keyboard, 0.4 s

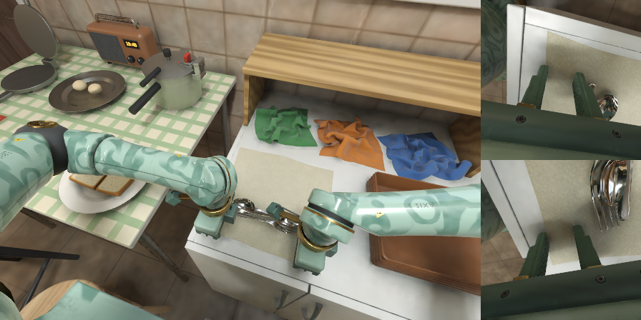R 138 528 140, 0 100 -1, 32 1 95, 34. L -52 527 207, 0 100 0, 31 0 95, 34. Base. Head 19 52. Camera 546, 0 79 62, 100 0 0

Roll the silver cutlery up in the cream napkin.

R> f5 L> a1 f5
